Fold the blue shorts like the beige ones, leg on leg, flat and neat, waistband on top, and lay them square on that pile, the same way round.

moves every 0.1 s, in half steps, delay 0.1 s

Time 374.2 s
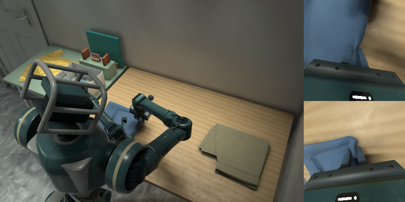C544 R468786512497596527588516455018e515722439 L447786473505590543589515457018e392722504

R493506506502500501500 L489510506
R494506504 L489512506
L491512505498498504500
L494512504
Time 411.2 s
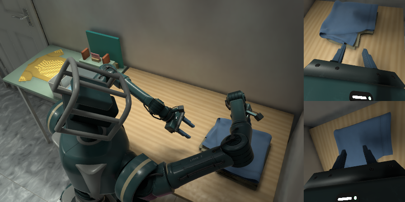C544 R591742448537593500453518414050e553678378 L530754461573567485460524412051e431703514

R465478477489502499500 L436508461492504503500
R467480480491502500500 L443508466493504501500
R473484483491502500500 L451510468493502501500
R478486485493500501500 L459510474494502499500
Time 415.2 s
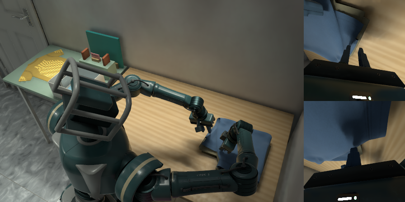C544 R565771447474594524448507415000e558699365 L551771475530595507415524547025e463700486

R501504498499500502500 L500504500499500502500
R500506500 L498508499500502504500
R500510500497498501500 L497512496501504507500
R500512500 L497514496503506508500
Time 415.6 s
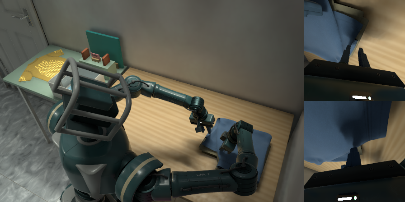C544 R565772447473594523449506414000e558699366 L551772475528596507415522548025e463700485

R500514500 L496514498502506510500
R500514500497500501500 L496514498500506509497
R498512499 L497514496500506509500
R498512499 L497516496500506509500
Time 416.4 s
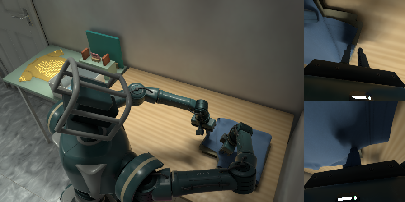C544 R565777446472594521449504414000e558701368 L550778474517598507417511555022e467706479

hold
hold
R500502500 L502502501500500500497
R500504500 L504502500
R500506500 L505504498500500500494
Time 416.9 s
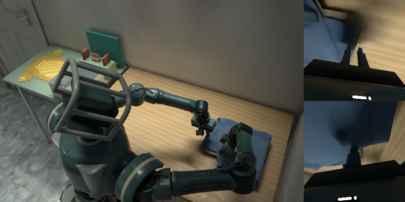C544 R565777446472594521449504414000e558702368 L550778474517598507417511555019e467706478

R500506500 L505502498500500500491
R500506500 L506502496
L506500496500500500491
L504500495
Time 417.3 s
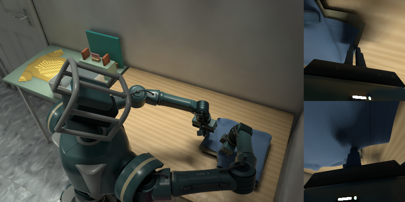C544 R565777446472594521449504414000e558702368 L551779473517598507417511555005e468707476

L505500498
hold
hold
hold
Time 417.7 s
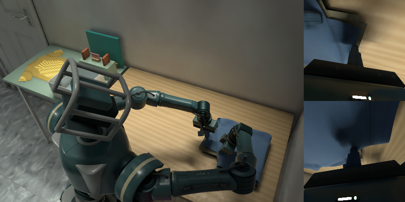C544 R565777446472594521449504414000e558702368 L552779472517598507417511555000e469708475

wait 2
L497494507495502496512
L493488514491506491523
R500506500498500499500 L497490525488506488500
L505494531486506487525
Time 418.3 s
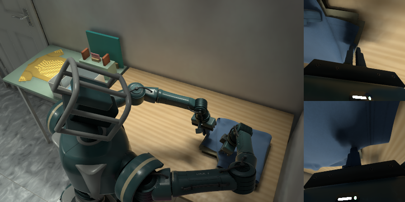C544 R565777447472594521449504414000e558702368 L551777475522598503419516557014e467706480

L509500533485506484500
L510500531485506484512
L509506524487506485500
L508510517490504489506
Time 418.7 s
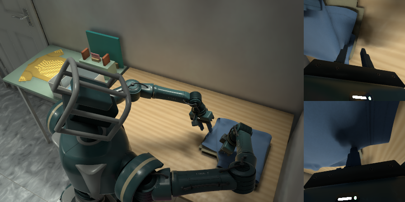C544 R565777446472594520449504414000e558702369 L553777481532594491424531558039e462708488

L507512514490504489500
L507512514492502489500
L505512509
L502512501498500499500
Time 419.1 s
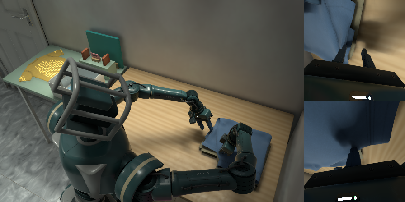C544 R565777447472594520449504414000e558702369 L554779484539591485428541557045e459712491

L503510499
L502512501
L503512499
L502512501
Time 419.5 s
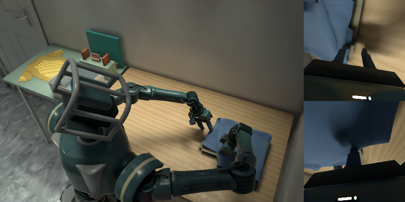C544 R565777446472594520449504414000e558702369 L554782484539591484428541557045e459714490

hold
hold
hold
L499506497
L497506496
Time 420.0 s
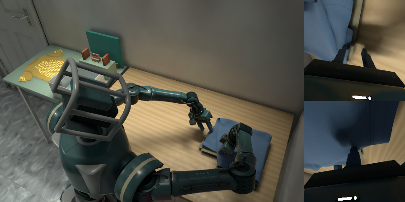C544 R565777446472594520449504414000e558702369 L554782484539590484429541557045e459715490

L494506493
L492508489
L491508487
L489508486
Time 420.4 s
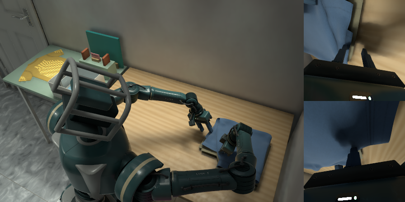C544 R565777446472594520449504414000e558702369 L553782483540590484429542556046e458714491

L489508486
L490508489
L492508489
L492508489
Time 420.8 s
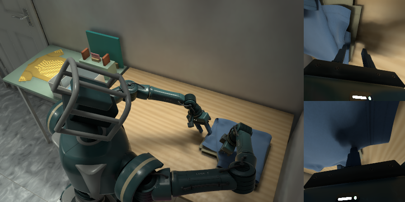C544 R565777446472594520449504414000e558702369 L552782481540590484429542556046e457713493

hold
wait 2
L496504498
L496500498
L496496498
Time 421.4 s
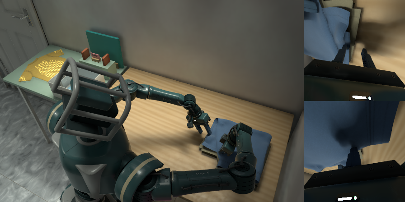C544 R565777446472594520449504414000e558702369 L551782480540590484429542556046e456713494

L496494500
L499494506496498498500
L504494511493494497500
L506496511494492495500
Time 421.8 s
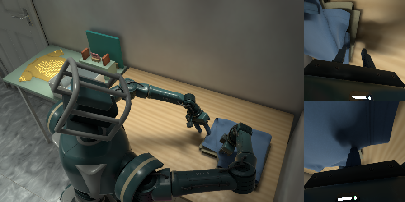C544 R565777446472594520449504414000e558702369 L551781480540590484428542556045e456712495

L505496509494492495497
L505496509492492494500
L505496509491492496500
L504500506
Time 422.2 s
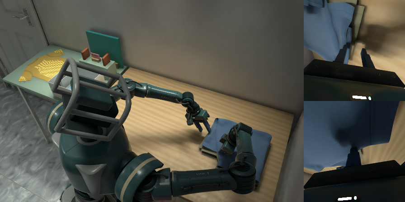C544 R565777446472594520449504414000e558702369 L552780482545587481427548549042e454713497

hold
hold
L500500500
hold
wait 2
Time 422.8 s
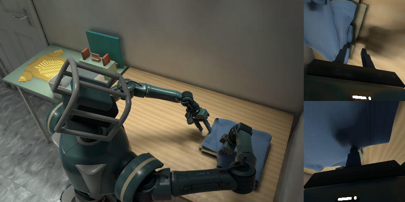C544 R565777446472594520449504414000e558702369 L552780483546587480427549547042e453714497

L502504501
L502510501
L500514500
L500514500
L500512500
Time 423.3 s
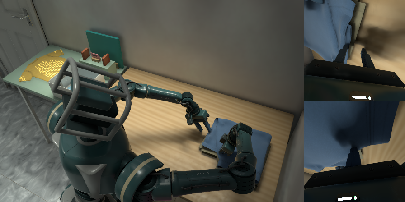C544 R565777446472594520449504414000e558702369 L552781483546587480427549547042e454715497

L500510500
L499506497
L496506494e499492502
L495506491500500500500
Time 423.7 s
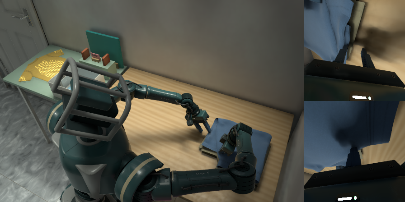C544 R565777446472594520449504414000e558702369 L552782483546587480427550547042e454715496

L494506490
L493506488
L493506488
L493506488
